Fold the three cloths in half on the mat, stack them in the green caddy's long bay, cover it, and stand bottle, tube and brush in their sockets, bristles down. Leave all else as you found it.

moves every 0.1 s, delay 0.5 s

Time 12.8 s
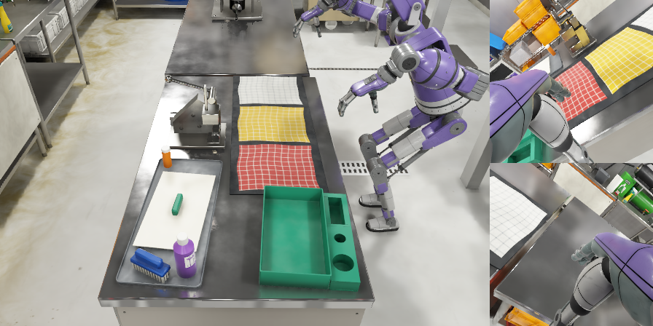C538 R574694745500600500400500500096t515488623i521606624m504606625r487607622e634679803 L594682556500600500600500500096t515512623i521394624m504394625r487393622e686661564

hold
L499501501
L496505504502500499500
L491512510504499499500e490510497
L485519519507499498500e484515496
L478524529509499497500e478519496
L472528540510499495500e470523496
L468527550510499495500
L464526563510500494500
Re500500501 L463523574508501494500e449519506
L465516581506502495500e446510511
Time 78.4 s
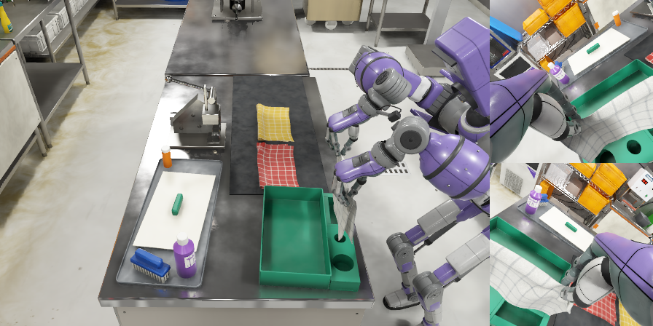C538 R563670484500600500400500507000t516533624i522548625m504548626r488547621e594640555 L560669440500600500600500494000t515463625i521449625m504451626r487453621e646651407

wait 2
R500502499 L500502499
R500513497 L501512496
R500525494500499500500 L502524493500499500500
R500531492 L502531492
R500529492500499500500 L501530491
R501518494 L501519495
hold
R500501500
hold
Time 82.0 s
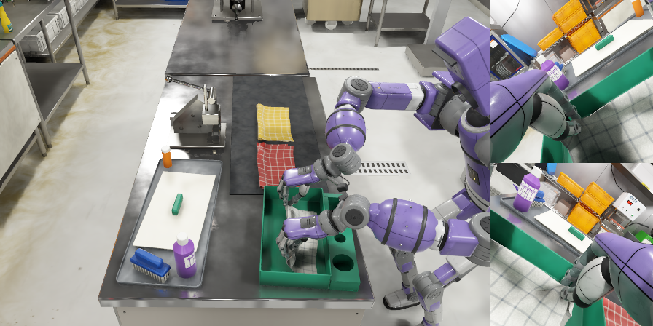C538 R529717481472596502404472506000t516534624i522548625m504548626r488547621e587666551 L526717437472596501596528494000t515463625i521449625m504451626r487453621e634678412

R500500500
L500500500
hold
Rt500505499i499500500m500502499r499505501 L499499500t500495498i500500499m500498499r500495501
R500498500t500498499i500513502m500511499r499515501 L499498500t500504499i500490500m500488500r499485501
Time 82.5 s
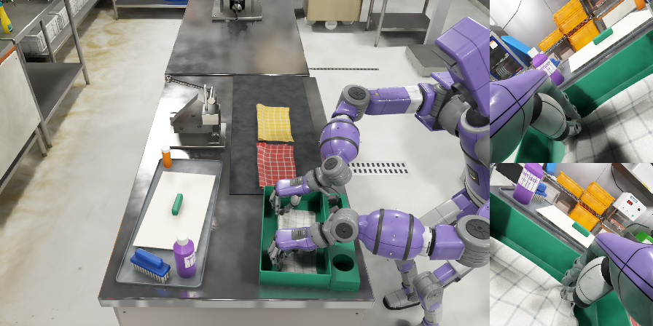C538 R525725481471596502405471506000t516534624i522548625m504548626r488547621e586671550 L522725437470595501595530494000t515463625i521449625m504451626r487453621e632682415

R500493500t499493500i500518501m500518499r499518500 L500494500t500511500i500486500m500486500r500483501
R500488500t499491500i500517500m500516500r501512500 L500490500t500512500i500485500m500486500r501490499
R503481500t500494501i500512499m500510500r501509500 L502484500i500491500m500491500r501492499
R507474501500499498500i500505499 L504478500500500499500
R514468506500497495500 L511471501500499496500
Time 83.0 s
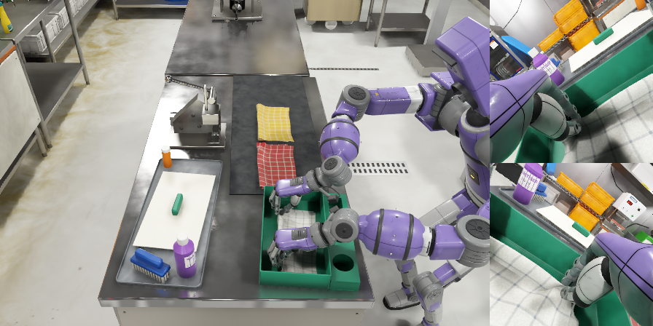C538 R525725481471596502405471506001t516535624i521551626m504551625r487553622e586671549 L522725437470595501595530494001t515463624i521447625m504447625r487447622e632682415

R520469514500495493500 L519468505500498494500e507478492
R522479531501490492500 L527474518501495494500e509478491
R521493545502485491500 L532487530501491494500
R519501553502482491500 L533497540501488493500
R519504553501482492500 L532501542501487493500
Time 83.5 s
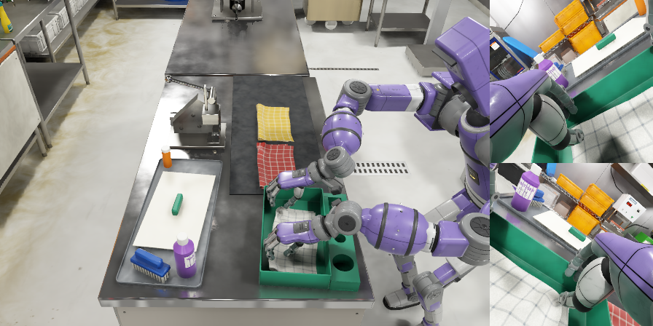C538 R528715482474596501404473504027t515526625i521568626m504568625r488568622e587665552 L524716437472596501596528495027t515474624i521432625m504432625r487432621e633678414

R520504554501482492500 L533502543501487494500
R520504553502482491500 L533502542501487494500e489492512
R520504554502481491500 L534502544501487494500e486490516
R518505550502482492500 L533502543501487493500e483489521
R511503532501489495500 L533501543501487493500
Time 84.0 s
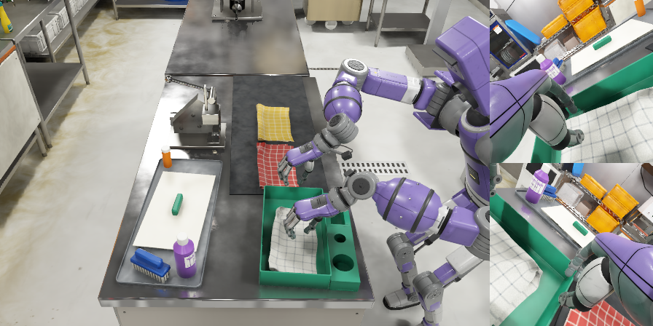C538 R539710503487599499403487479027t515526625i521568626m504568625r488569622e590661582 L540709452483598500598517511027t515475624i521432625m504432625r487432621e635670412

L533502542501487494500
L533503542501487494500
L530502539501488494500
R500500501 L520501527501492496500
hold
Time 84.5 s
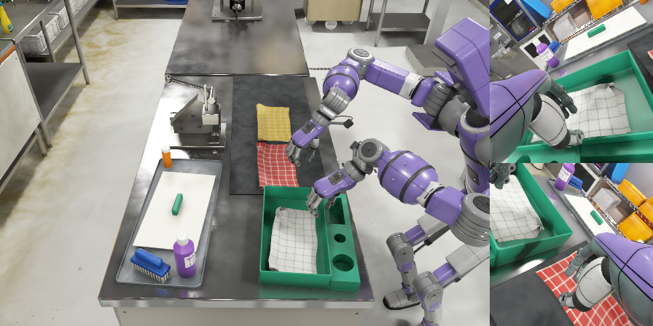C538 R548712527499600500412499452027t515526625i521568626m504568625r488569622e602665608 L557710474493600499594507534027t515475624i521432625m504432625r487432621e628666420

hold
hold
B501500499
B504496492
B511490479
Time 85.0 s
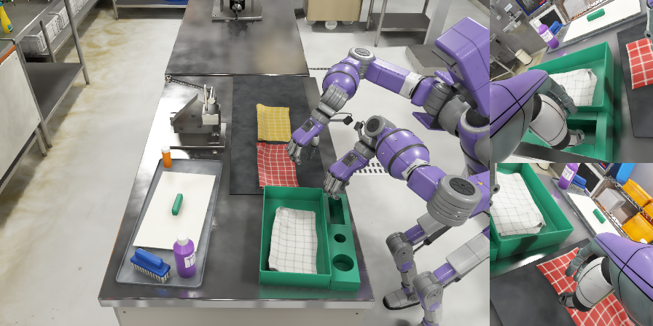C538 R548712528500600500413500452027t515526625i521568626m504568625r488569622e602665608 L569711489499600500587501549027t515475624i521432625m504432625r487432621e620665431

B520483464
B527476450
B533470439
L500500501 B537466430
B539464427
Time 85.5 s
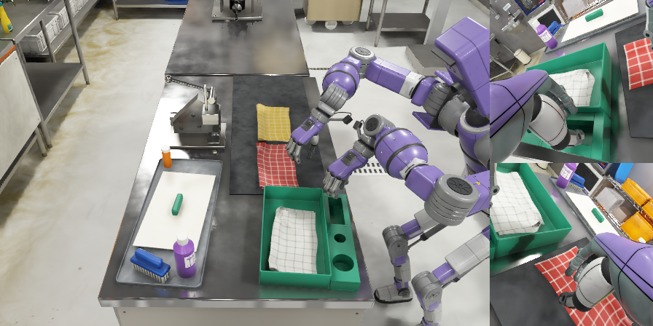C538 R547712532499600500411500454027t515526625i521568626m504568625r488569622e602665612 L567710493499600500589500546027t515475624i521432625m504432625r487432621e616665434

B540463424
B538464427
B536467432
B531471441
B524478454
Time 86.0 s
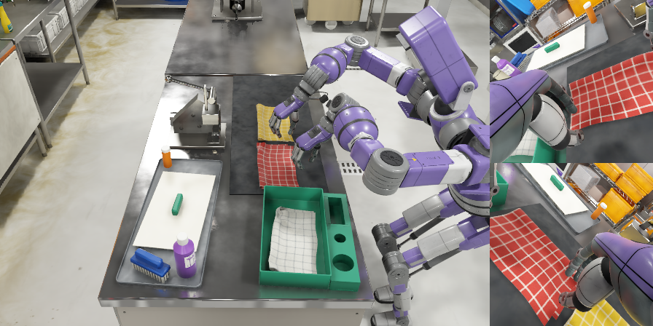C538 R533712577500600500403500474027t515526625i521568626m504568625r488569622e605665642 L544711534500600500597500526027t515475624i521432625m504432625r487432621e579665466

B517485468
B509493482
hold
hold
hold
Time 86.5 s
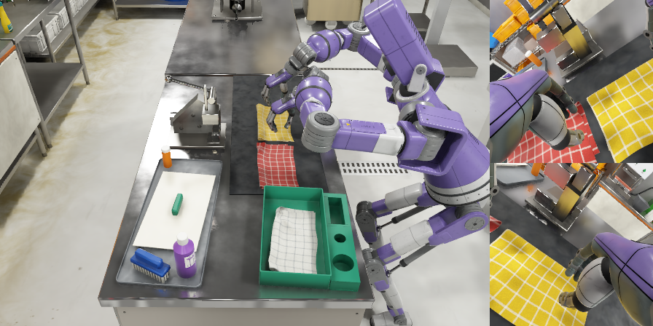C538 R529712625500600500400500497027t515526625i521568626m504568625r488569622e614665672 L530711581500600500600500503027t515475624i521432625m504432625r487432621e550665506

hold
hold
hold
hold
R486509501 L486510501
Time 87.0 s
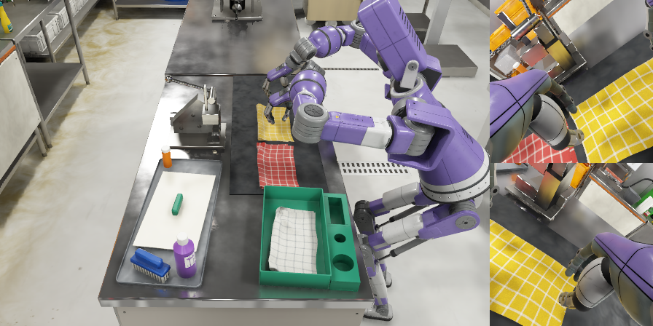C538 R530712631500600500400500500027t515526625i521568626m504568625r488569622e616665675 L530711587500600500600500500027t515475624i521432625m504432625r487432621e547665511

R471518502500499499500 L472521502500500499500
R463524502500499498500 L464527502500499498500
R465523502 L466525502
R476522502500500500500 L477523502
R486521501 L487522501500500500500e500509502
R493520501 L494520501
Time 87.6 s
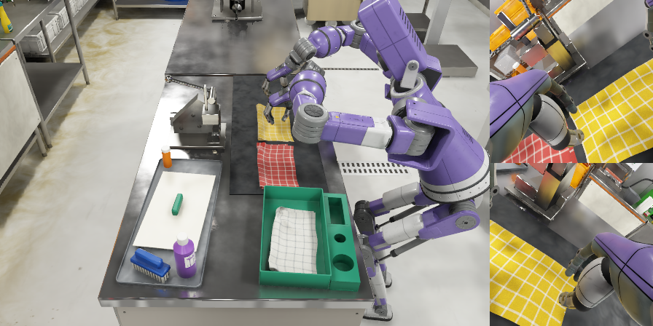C538 R525715631500600500400500500027t515526625i521568626m504568625r488569622e612666673 L525715587500600500600500500027t515475624i521432625m504432625r487432621e546668511

R498515500 L498515501
R500510500500500500500 L500510500
L500503500
hold
hold
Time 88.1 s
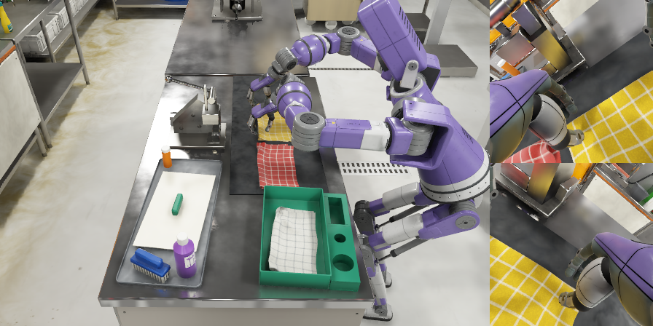C538 R513726632502600500400502499027t515526625i521568626m504568625r488569622e603670668 L514726588502600499600498501027t515475624i521432625m504432625r487432621e546674513

Rt500506500i500494500m500495500r500494500 Lt500496500i500504500m500505500r500505500
hold
Rt500507500i499494500m500495500r500494500 Li500505500m500505500r500505500
Rt500507499i499494500m500495500r500494500 Lt500497500i500505500m500505500r500505500
R499502501t500507499i500494500m500495500r500494500 L499501500t500497500i500505500m500505500r500505500
Rt500508499i500494499m500495500r500494500 Lt500497500i500506500m500505500r500505500
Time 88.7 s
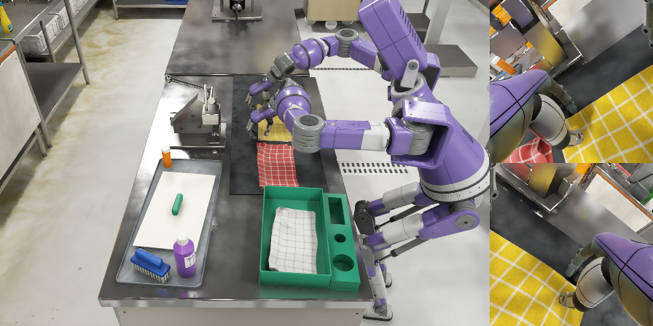C538 R513729632502600500400502499026t515526625i522567626m504567625r488567622e602671668 L514729588502600500600498501026t515474624i521432625m504433625r487433621e546676513

Ri500494500m500495500r500494500 Lt499496501i500507500m500505500r500505500
Rt500507500i500495500m500495500r500494500 Lt499496500i500507499m500505500r500505500
Rt500507500i500494500m500495500r500494499 Lt500495500i500509499m500505500r500505500
Rt500502499i500494499m500495500r500494499 Lt500494500i500508500m500506500r500505500
Ri500494499m500494500 Lt500494500i500506500m500507499r500505500
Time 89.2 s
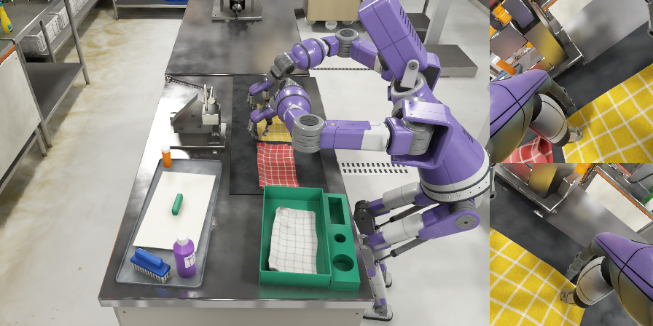C538 R513729632502600500400502499010t515532625i521556626m504558625r488557622e602671668 L513729588502600500600498501015t516469624i521438626m504442625r487442621e546676513

Rm500493499r500497500 Lt500494500i500507499m500507499r500505500
Rt501508498i500497499m500499498 Lt500492499i500506498
Rt501513497i499496499m501499498 Lt500492498m501504498
Rt501515496i499494498m501498498 Lt501487496i499507497m501506497
Lt501486495i498509497
